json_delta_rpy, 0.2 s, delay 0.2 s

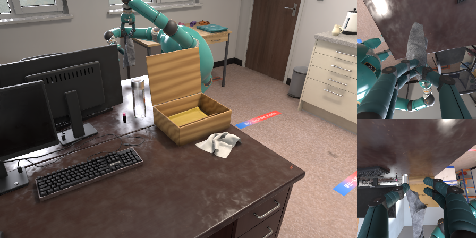R 529 -34 177, 0 84 -54, -100 0 0, 29, tips 0 -24 146, 12 23 147, -12 23 147. L 533 145 386, -7 -24 -97, 96 -28 0, 0, tips 0 8 145, 12 -3 146, -12 -3 147. Base. Camera 1264 1796 810, -48 -71 -51, -83 56 1

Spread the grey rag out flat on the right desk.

{"right": {"position": {"x": 0.2, "y": 0.1, "z": -4.3}, "grip": 0.24}, "left": {"position": {"x": -0.4, "y": 0.0, "z": -1.3}, "rotation": {"roll": -0.1, "pitch": 0.1, "yaw": -6.2}}}
